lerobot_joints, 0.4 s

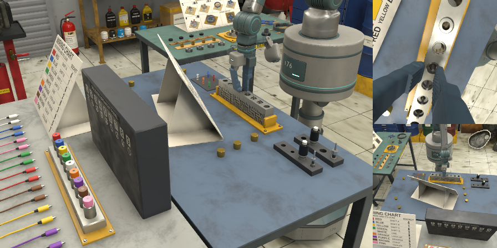R joints -14 39 113 0 28 -76, 510 115 96, -2 -1 -100, -100 -1 2, 20. Torso joints 305. Base. Camera 1344 1219 726, -40 -77 -50, -88 48 -2
{"j1.pos": -13.6, "j2.pos": 39.3, "j3.pos": 113.3, "j4.pos": -0.5, "j5.pos": 28.4, "j6.pos": -76.3, "grip.pos": 22, "t1.pos": 305.0, "forward.pos": 0.0, "left.pos": 0.0, "turn_left.pos": 0.0}

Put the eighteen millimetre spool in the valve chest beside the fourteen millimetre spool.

{"j1.pos": -15.4, "j2.pos": 37.4, "j3.pos": 112.9, "j4.pos": -0.4, "j5.pos": 30.8, "j6.pos": -74.5, "grip.pos": 22, "t1.pos": 305.0, "forward.pos": 0.0, "left.pos": 0.2, "turn_left.pos": 0.0}
